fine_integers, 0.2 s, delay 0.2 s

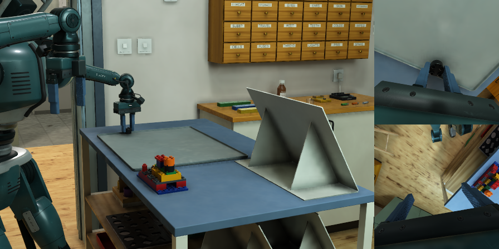R 369 -194 287, 0 0 -100, 0 100 0, 110. L 127 640 30, 0 0 -100, -56 -83 0, 30. Base. Camera 1049 -1260 503, -32 92 -21, 95 32 0
36874,-19388,28674,0,31414,4,11000,12668,64036,3034,-29981,9245,-42,2986,0,0,0

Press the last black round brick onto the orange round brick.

36859,-19414,28634,3,31414,11,11000,17303,58995,6134,-29933,9499,33,2166,-2,0,0
